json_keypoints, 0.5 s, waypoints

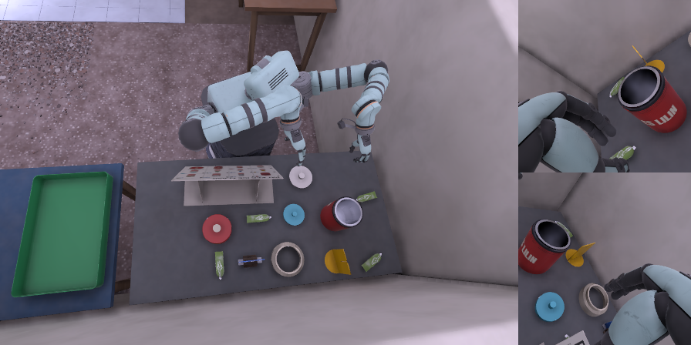R 405 -2 385, 0 0 -100, 100 0 0, 81, tips 13 -10 103, 18 89 104, 3 90 105. L 498 242 311, 0 0 -100, -100 0 0, 24, tips 12 -21 104, 20 -58 105, 5 -58 105. Base. Camera 633 -339 1172, -25 23 -94, 45 89 10
{"right": {"points": [404.5, -1.1, 504.8, 354.3, -1.6, 384.7, 454.9, -1.5, 384.8], "thumb": [12.6, -10.3, 103.3], "index": [17.8, 89.0, 104.3], "middle": [3.4, 89.6, 105.3]}, "left": {"points": [498.2, 242.8, 431.4, 476.3, 242.5, 311.4, 520.3, 242.4, 311.4], "thumb": [12.4, -21.1, 104.4], "index": [19.6, -57.6, 104.8], "middle": [5.0, -57.8, 104.8]}, "base": [0.0, 0.0, 0.000]}

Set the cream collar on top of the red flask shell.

{"right": {"points": [405.2, -0.7, 504.6, 354.9, -1.3, 384.6, 455.5, -1.2, 384.6]}, "left": {"points": [498.7, 243.2, 431.1, 476.8, 242.8, 311.1, 520.9, 242.7, 311.2], "thumb": [12.9, -21.4, 103.9], "index": [19.5, -57.8, 104.9], "middle": [5.0, -58.0, 104.9]}, "base": [21.4, 53.2, -0.297]}
